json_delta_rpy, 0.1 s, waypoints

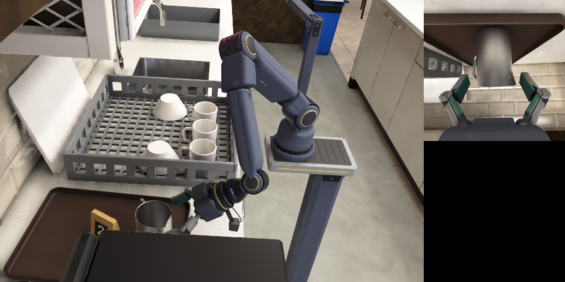R 446 324 108, 81 0 -59, 0 100 0, 96. Camera 372 943 806, -1 -80 -60, -100 -2 5

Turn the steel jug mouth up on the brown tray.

{"arm": {"position": {"x": -15.6, "y": -0.7, "z": 17.5}, "rotation": {"roll": 0.1, "pitch": 0.4, "yaw": -0.5}}}
